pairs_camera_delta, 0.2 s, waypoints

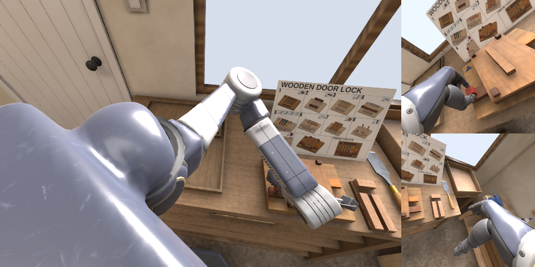R 543 187 253, 0 65 76, 81 -45 38, 96, tips 15 -12 123, 21 106 124, 4 106 125, -13 107 122, -28 104 102. L 264 185 587, 1 61 79, -12 79 -60, 6, tips 17 -33 124, 15 -63 125, 7 -45 62, -10 -43 56, -22 -42 51. Base. Head 54 49. Camera 644, 0 -65 -76

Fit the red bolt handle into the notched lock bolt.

R: position x=+0 y=+0 z=+0 rotation rx=-0.1 ry=-0.1 rz=+0.1 thumb thumb_x=+0 thumb_y=+0 thumb_z=+0 | L: position x=+0 y=+6 z=+7 rotation rx=-0.1 ry=-0.1 rz=+0.1 grip=-6 thumb thumb_x=+4 thumb_y=-39 thumb_z=-20 index index_x=+10 index_y=+42 index_z=-24 ring ring_x=+0 ring_y=+0 ring_z=+0 little little_x=+1 little_y=+0 little_z=+0 | base forward=+0 left=+0 turn_left=+0.0 | head pan=-0.2 tilt=+0.0
